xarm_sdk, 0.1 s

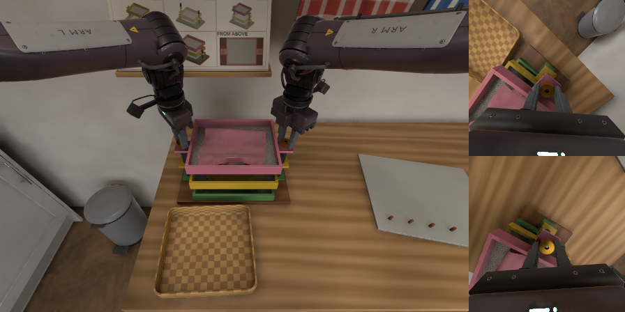R 573 -151 185, 0 0 -100, -80 -59 0, 29. L 574 153 186, 0 0 -100, 80 59 0, 29. Base. Head 0 47. Camera 137 0 593, 68 0 -73, 0 -100 0
right.set_servo_cartesian([573.2, -150.7, 184.8, 180.0, 0.1, -53.6])
right.set_gripper_position(221)
left.set_servo_cartesian([573.8, 153.1, 185.6, 180.0, 0.2, 126.4])
left.set_gripper_position(226)
base.move(0.0, 0.0, 0.0)
head.move(0.0, 47.0)

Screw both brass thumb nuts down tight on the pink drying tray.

right.set_servo_cartesian([573.8, -150.3, 185.1, 180.3, -0.1, -54.3])
right.set_gripper_position(132)
left.set_servo_cartesian([573.3, 153.0, 185.1, 180.0, 0.2, 125.6])
left.set_gripper_position(133)
base.move(0.0, -0.2, 0.0)
